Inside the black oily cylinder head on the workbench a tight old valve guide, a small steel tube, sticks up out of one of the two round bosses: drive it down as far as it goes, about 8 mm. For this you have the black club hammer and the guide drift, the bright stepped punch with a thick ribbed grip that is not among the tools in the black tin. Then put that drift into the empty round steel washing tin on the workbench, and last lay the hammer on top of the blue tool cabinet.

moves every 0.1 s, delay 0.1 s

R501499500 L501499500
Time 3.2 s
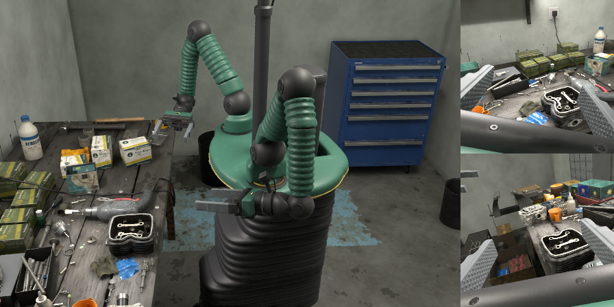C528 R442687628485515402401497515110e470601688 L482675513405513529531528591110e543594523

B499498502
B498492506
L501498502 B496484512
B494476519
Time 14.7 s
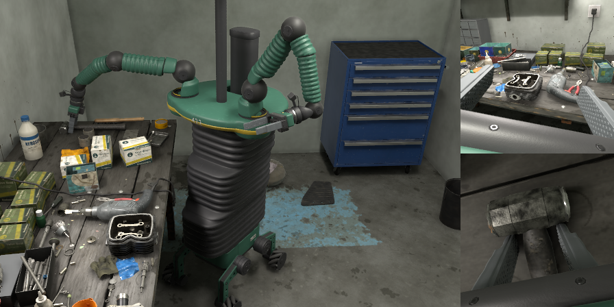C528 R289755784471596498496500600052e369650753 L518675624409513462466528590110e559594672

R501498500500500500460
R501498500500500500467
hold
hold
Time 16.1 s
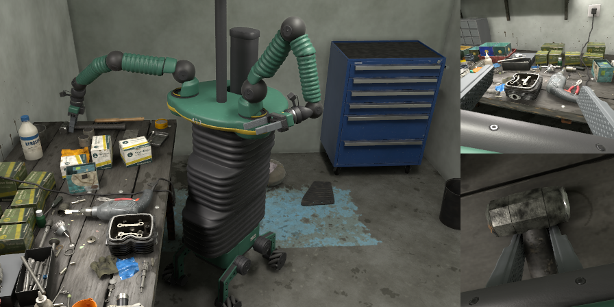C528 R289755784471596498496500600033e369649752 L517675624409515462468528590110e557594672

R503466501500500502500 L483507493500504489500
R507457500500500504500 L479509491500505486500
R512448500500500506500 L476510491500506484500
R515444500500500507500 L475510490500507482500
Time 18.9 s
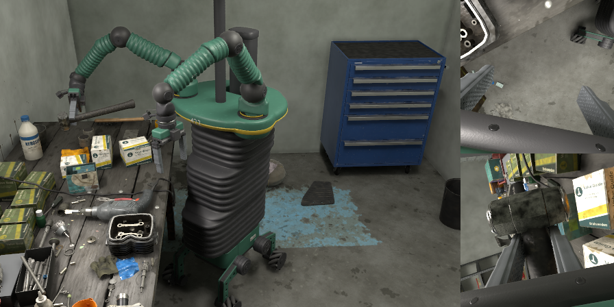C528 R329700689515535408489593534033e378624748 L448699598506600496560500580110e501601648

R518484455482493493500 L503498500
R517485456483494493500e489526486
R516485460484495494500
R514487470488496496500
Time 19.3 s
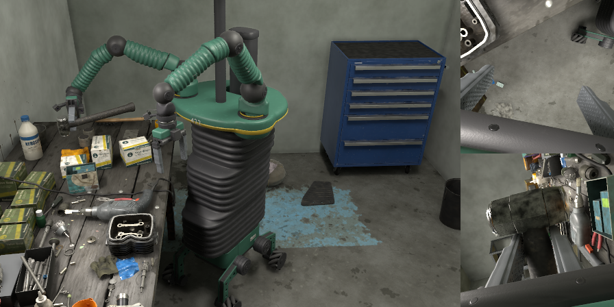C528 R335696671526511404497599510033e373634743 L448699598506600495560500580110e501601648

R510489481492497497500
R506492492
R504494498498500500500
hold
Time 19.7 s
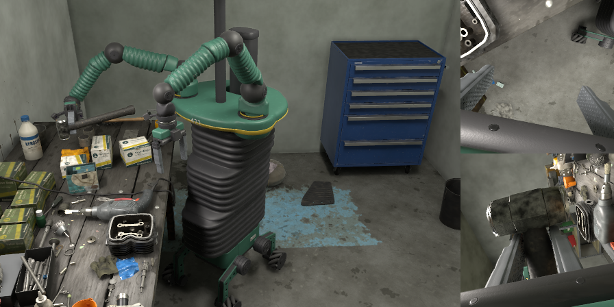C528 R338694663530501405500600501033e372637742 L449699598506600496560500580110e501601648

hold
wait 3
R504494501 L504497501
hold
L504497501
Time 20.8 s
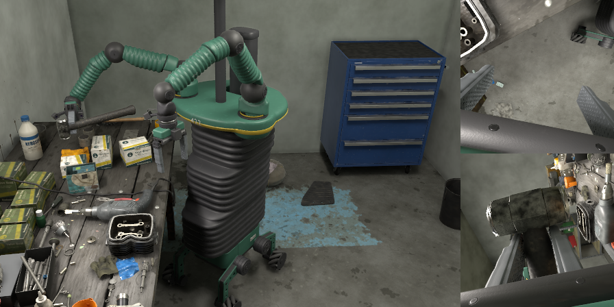C528 R339693663530501405500600501033e373636742 L449698598506600496560500580110e502601649

B500503498
B500508494
B499515490
B499521486
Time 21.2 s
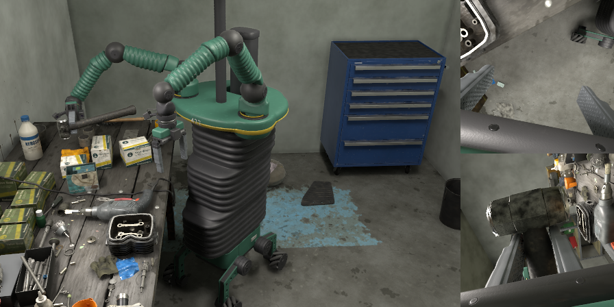C528 R339694665528501404501600501033e376636742 L449698598506600495562500579110e503601647

B499527482
R506493498499500501500 B499533479
B499538475
R504495500499500500500 B499543471
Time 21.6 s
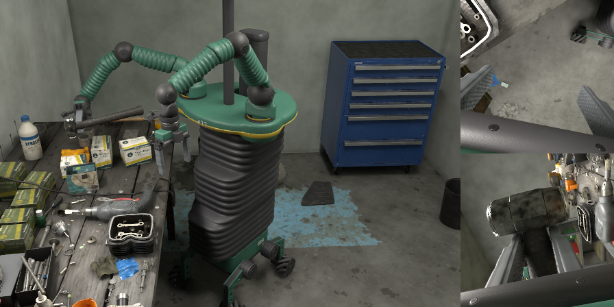C528 R347693666522500402500600500033e388636741 L452698592505600495566500575110e509601638

B499547468
B500552465
B500556463
B499560460
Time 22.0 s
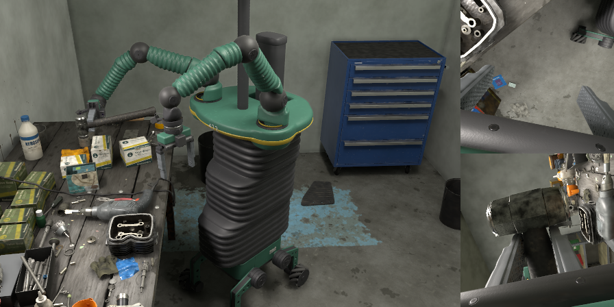C528 R359693669512500401501600500033e407636739 L455698584505600494574500567110e517601624

B499563458
B500566456
R503495499 B500569454
B500571452
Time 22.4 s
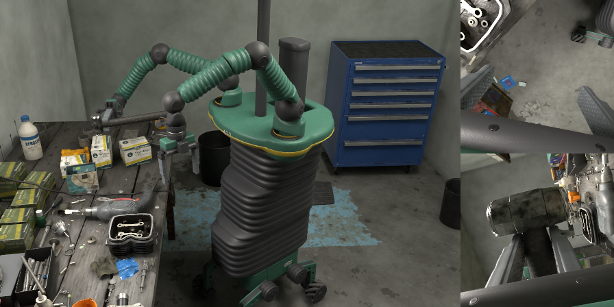C528 R375693670498500400500600500033e431636733 L459698573504600494582500557110e525601604

B500572452
B500573452
B500573451
B500573451
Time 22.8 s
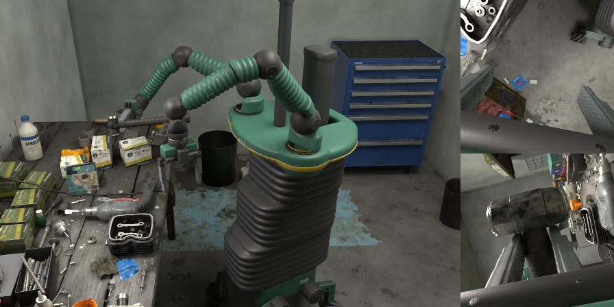C528 R392693668484500401500600500033e457636723 L461698560503600493590500544110e531601581

B499572451
B499571452
B500570454
B500568455
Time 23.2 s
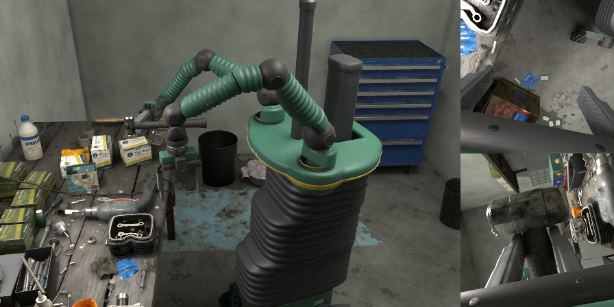C528 R408693665469500405500600500033e481637709 L461698548502600493595500531110e533601559

B500565456
B500562459
B499558461
B499554464
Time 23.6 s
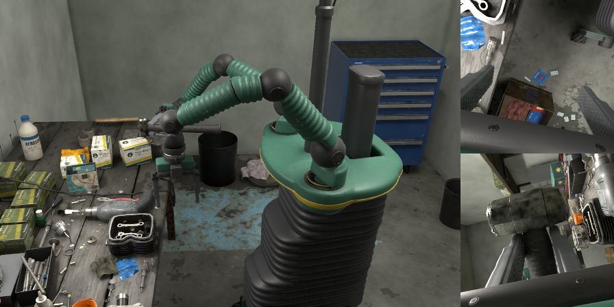C528 R422693659457500409501600500033e500637695 L459698537501600493598500518110e532601539

B499550467
B499545470
B499540473
B500535476
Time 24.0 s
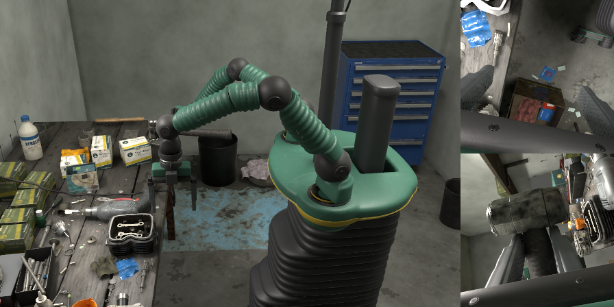C528 R431693654449500414500600500033e512637682 L457698529500600493600500509110e530601524

B500529480
B499523484
B499518489
B499512493
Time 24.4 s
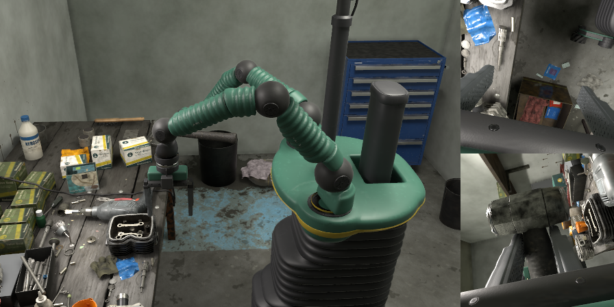C528 R436693651445500417501600500033e518637675 L456698525500600493600500504110e528601516

B500505496
hold
hold
hold
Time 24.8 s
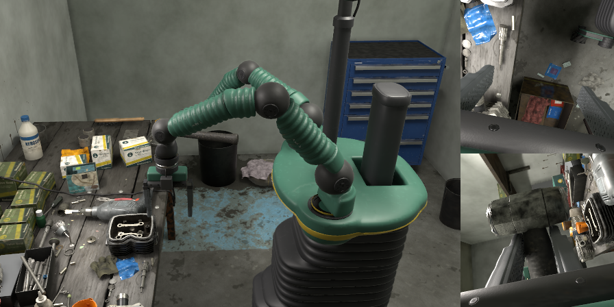C528 R437693652444500417501600500033e519637675 L455698525500600493600500503110e528601516

hold
hold
hold
hold
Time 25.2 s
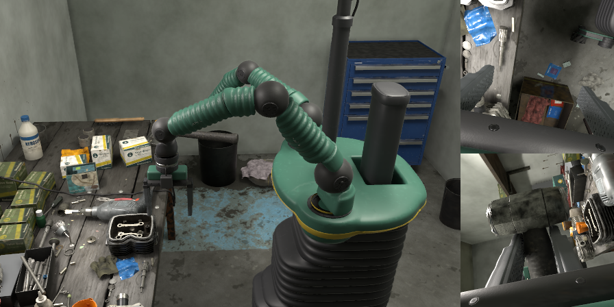C528 R437693652444500417501600500033e519637675 L455698525500600493600500503110e528601516

hold
hold
L499501502500500501500
L494505507500500502500
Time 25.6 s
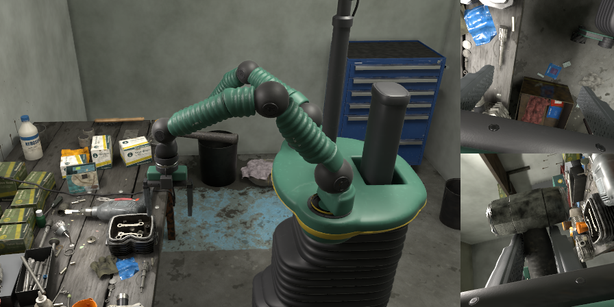C528 R437693652444500417501600500033e519637674 L455699525500600493600501503110e527601516

L487510515500500504500
L480516523500500506500
L474521529500500507500
L471523533500500508500
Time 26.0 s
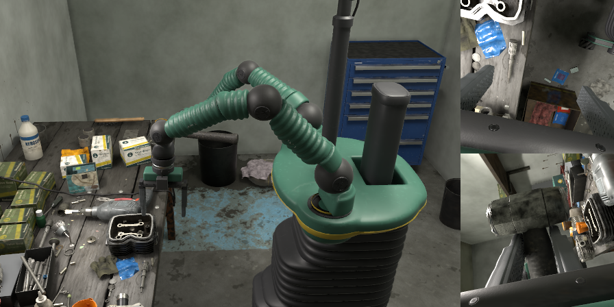C528 R437693652444500417501600500033e519637674 L446706534493599492600507503110e521606520

L472521532500500508500
L476518527500500507500
L483512519500500506500
L490507511
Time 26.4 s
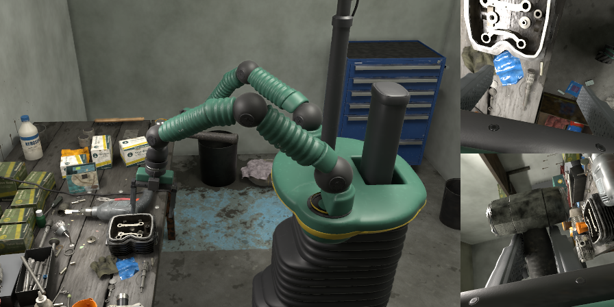C528 R437694652444500417501600500033e519637674 L436714546485598492599515503110e514614527

L496502504
hold
L502498498501500501500
hold
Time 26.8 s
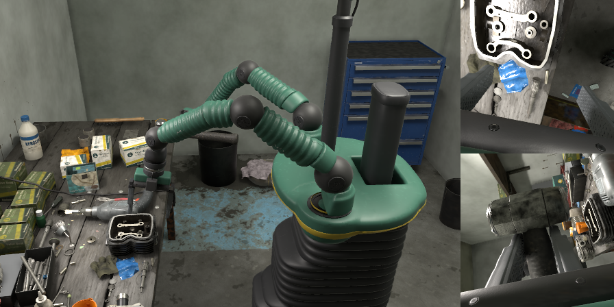C528 R437693652444500417501600500033e519636674 L434715547483598492598517503110e513615528

hold
L502503495498500500460
L501510489496500498460
L499521481493499496460
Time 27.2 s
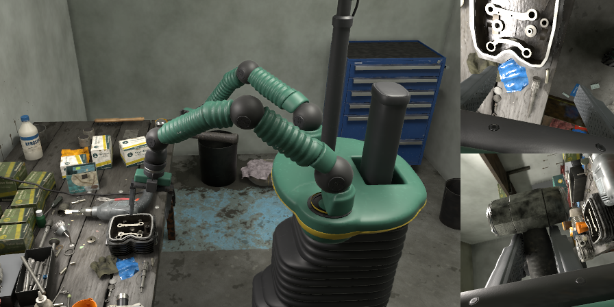C528 R437693652444500417500600500033e519637674 L434717546484598490599516503087e512617528

L498530474491498495460
L498535471489498494469
L498536470489498494500
L498535470489499494500e481546506
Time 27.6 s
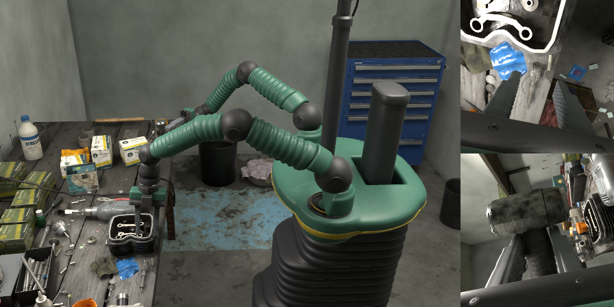C528 R437693652444500417501600500033e519636674 L432732535494597475600507504042e505630532

L499532472489499494500
L500524478491499496500
L500515486494499498500
L501506492
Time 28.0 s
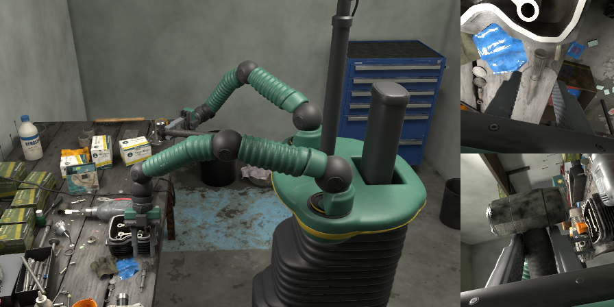C528 R437693652444500417501600500033e519636674 L431743526501593463600501505042e500645534

hold
hold
hold
hold
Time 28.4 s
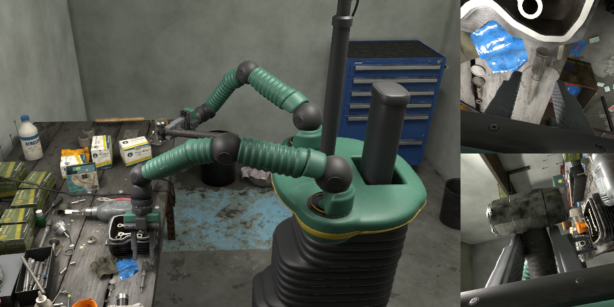C528 R437693652444500417501600500033e519636674 L431744526501593463600501505042e500646534

L502501498500500500492
L502505497
L502510496
L502514495
L503516494
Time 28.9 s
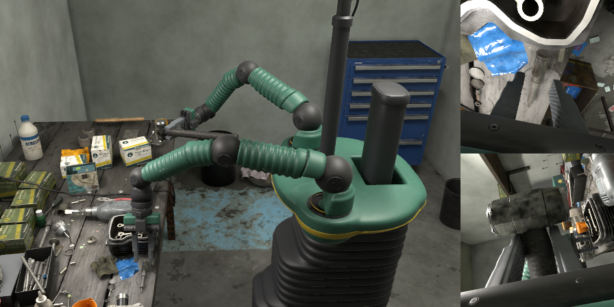C528 R437693652444500417501600500033e519636674 L431747525502593462600500505034e499650534

L503515494500500500500
L502511495
L502507497
L502502498
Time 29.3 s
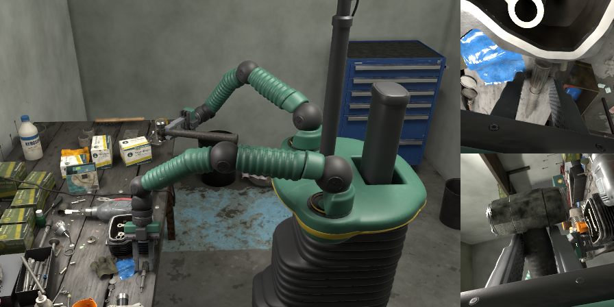C528 R437693652444500417501600500033e519636674 L431754523502593462600500505034e499655534

hold
hold
hold
hold
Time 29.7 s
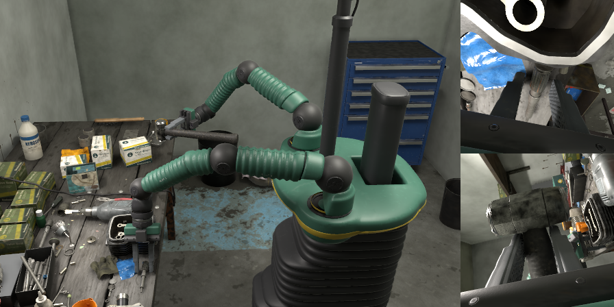C528 R437693652444500417501600500033e519636674 L431754523502593462600500505034e499655534

L503498499501500500466
hold
hold
L502498498
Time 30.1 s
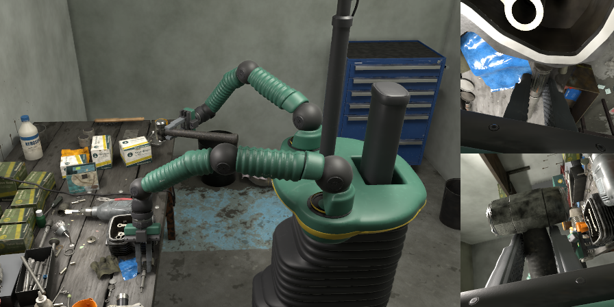C528 R437693652444500417501600500033e519636674 L431755523502593463600500505018e499654533

hold
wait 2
L502494499
L502489499
L503480499502499501500
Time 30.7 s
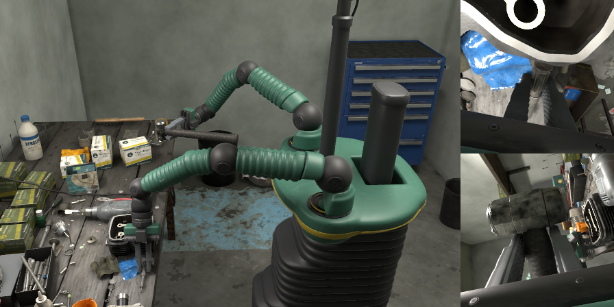C528 R437693652444500417501600500033e519636674 L431753523502593463600500505017e499653533

L503472500504498501500
L503465501509497501500
L503461501513496501500
L503458502516495502500
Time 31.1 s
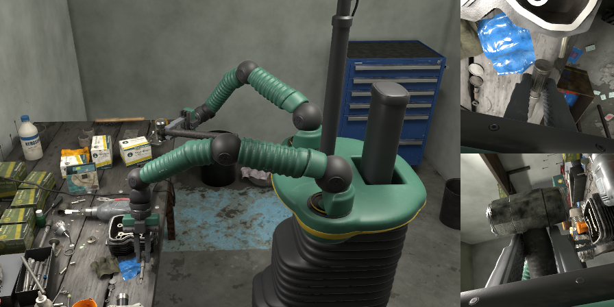C528 R437693652444500417501600500033e519637674 L431741524501596474600501509017e501641528

L503457503518494502500e509473469
L502460504519493502500
L501465506519493502500
L498474510518494502500
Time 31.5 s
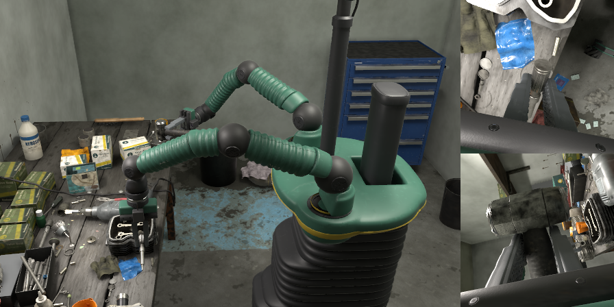C528 R437693652444500417501600500033e519637674 L431725526499600499598501519017e505630516

L497483513518494502500
L496490515518494502500
L495491516519494503500
L495491515519494503500
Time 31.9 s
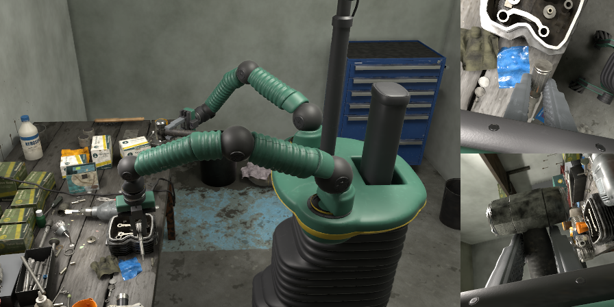C528 R437693652444500417501600500033e519637674 L428720533495597524596498527017e507630508

L495491515518494503500
L496491515518494502500
L496491516518494503500
L495491515518493503500
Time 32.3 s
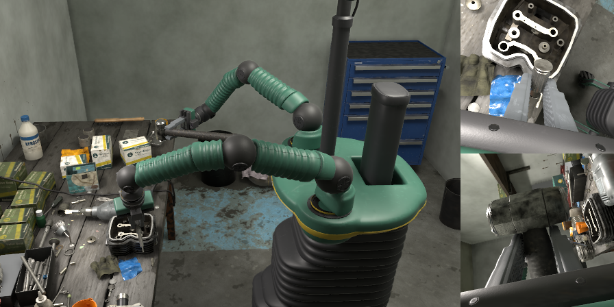C528 R437693652444500417501600500033e519637674 L425718540489587547594493534017e508632500

L495490515518493503500
L495490515519494502500
L495489515519494503500
L495490514518494503500
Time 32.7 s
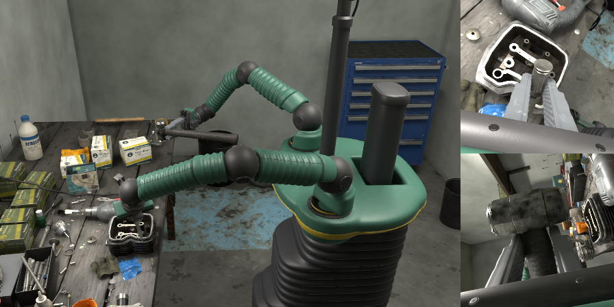C528 R437693652444500417501600500033e519637675 L422714547481572567591487540017e509637492

L495489514518494503500e502522481
L495489514518494503500
L495489513518494502500
L496492511517494502500
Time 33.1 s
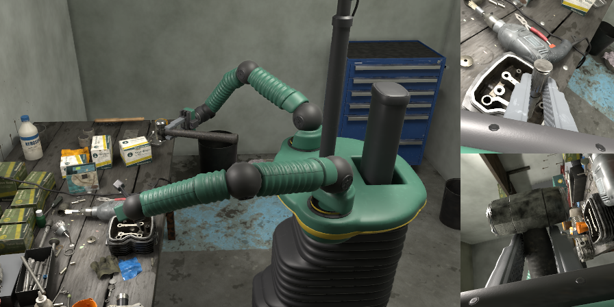C528 R437693652444500417501600500033e519637675 L419711553472552581588479544017e510645485

L497497509514495502500
L499505506509497502500
L500512502505498501500
L502512500
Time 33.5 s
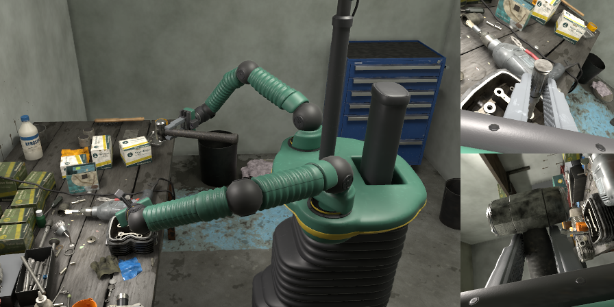C528 R437693652444500417501600500033e519637675 L417713556467540586586475545017e511654482

L503508499
L503503499
hold
hold
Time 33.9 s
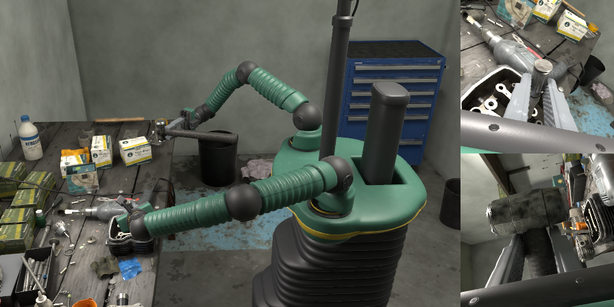C528 R437693652444500417501600500033e519637675 L417716556467540586585474545017e510656482

L502497498
hold
L502500499
L503505500
L504507500
L503505499
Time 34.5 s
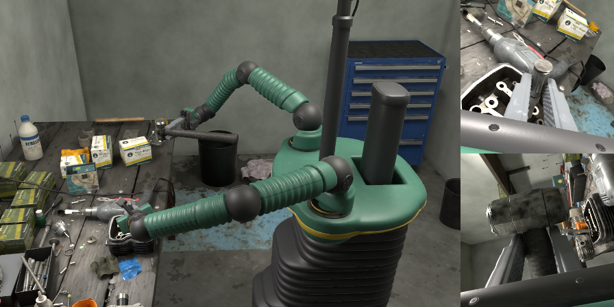C528 R437693652444500417501600500033e519637675 L417719557467539586586474545017e510658482

L502501498
L501500498
L502500498499500502500
L503500499498500505500
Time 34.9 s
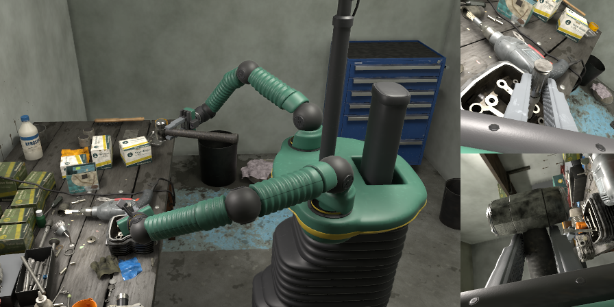C528 R437693652444500417500600500033e519637675 L417719557467539586586475545017e510659482

L506500500496500508500
L509500502494500511500
L510500502493500512500
L510501502494500511500
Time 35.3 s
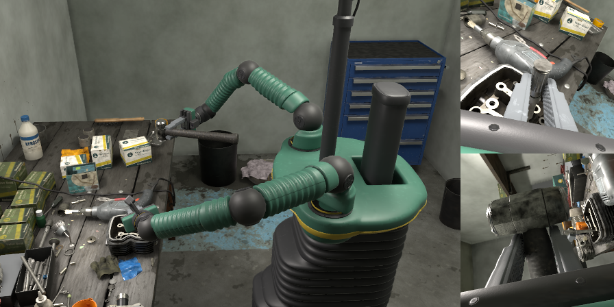C528 R437693652444500417500600500033e519637675 L420719558461539583588490547018e514657477

L508502501495501508500
L506502500496501506500
L504502499
L502502498498500501500
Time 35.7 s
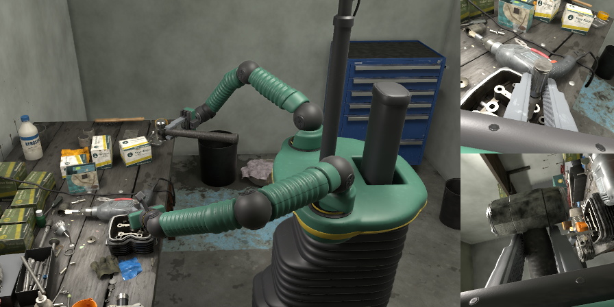C528 R437693652444500417500600500033e519637675 L422719559457539582589500546017e516657474

R501496498 L502502498
hold
hold
L501499499
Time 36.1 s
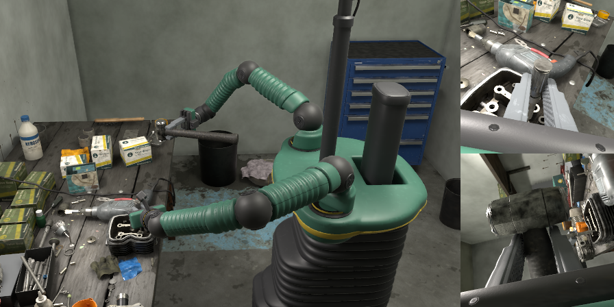C528 R437693652444500417500600500033e519637675 L422719559457539581589500546017e516657474

L501497499
L501496498
L501496497
hold
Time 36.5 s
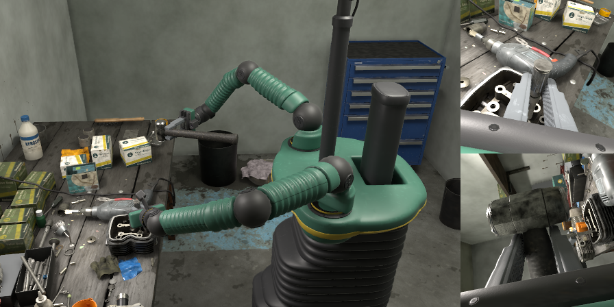C528 R437694652444500417501600500033e519637675 L422718559458541581589500546017e516655475

hold
L502497498
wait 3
L502498498
hold
hold
L502499499
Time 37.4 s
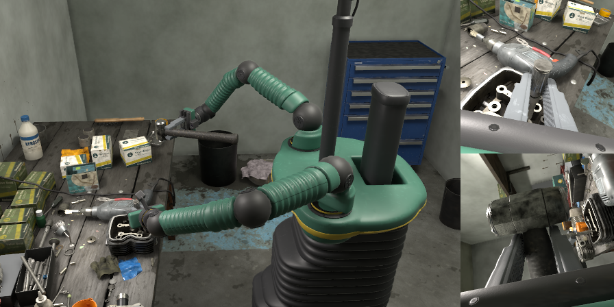C528 R437693652444500417501600500033e519637675 L422718559457541581589500546017e516656474

hold
L502500499
L502501499
hold
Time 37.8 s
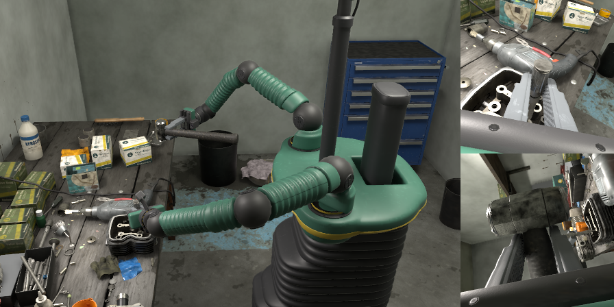C528 R437693652444500417500600500033e519637675 L422719559457540581589501546017e516656475

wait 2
L502500499
L502499499
L502498499
L503498499
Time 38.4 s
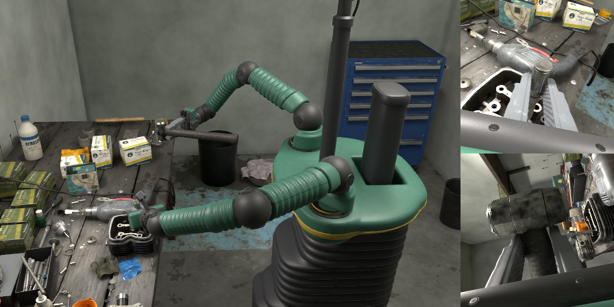C528 R437694652444500417501600500033e519637675 L422719559457540581589500546017e516656475

hold
L503499498
L502499498
L502500498
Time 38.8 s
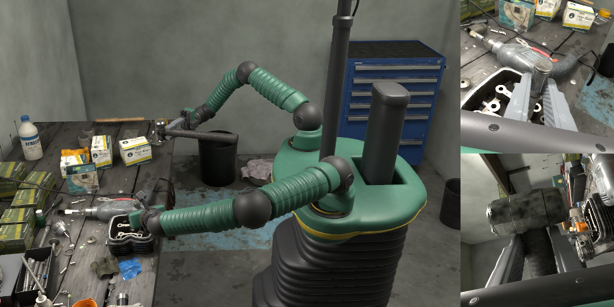C528 R437693652444500417500600500033e519637675 L422719559457540581589501546017e516656474

L501501498
hold
L501502499
hold
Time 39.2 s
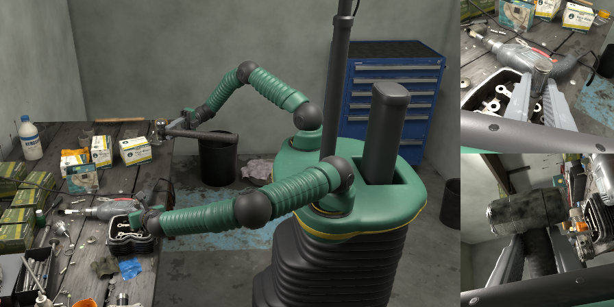C528 R437693652444500417500600500033e519637675 L422719559457540581589500546017e516656474

hold
L498500496502500495500
L493498494505500489500
L490498493507500486500
L490499494507500486500
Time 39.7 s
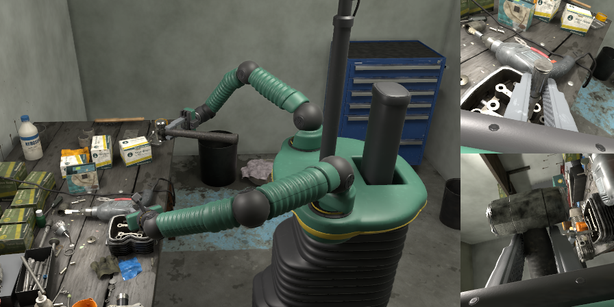C528 R437693652444500417501600500033e519637675 L420719557462540583588489546017e512657479

L495499495505500490500
L498499496502499494500
L500499497
hold
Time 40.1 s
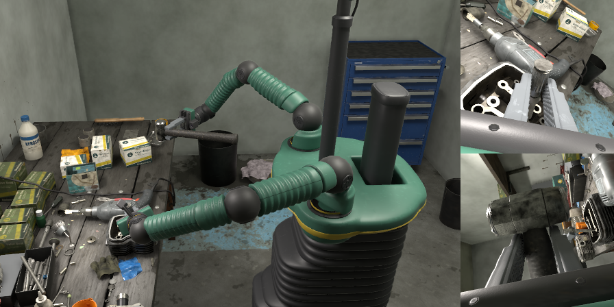C528 R437694652444500417501600500033e519637675 L417719556467539586586474545017e509659483

L503498498498500503500
L505497499497500506500
L508497501495500510500
L511497502494500512500
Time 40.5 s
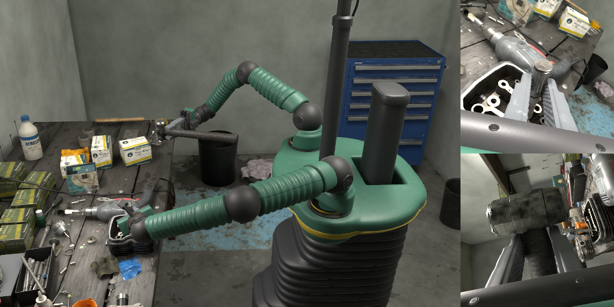C528 R437693652444500417501600500033e519637675 L418720557465540585587480546017e511657480

L511497502494500512500
L510497502495501511500
L508497501497501508500
L506498500498500505500
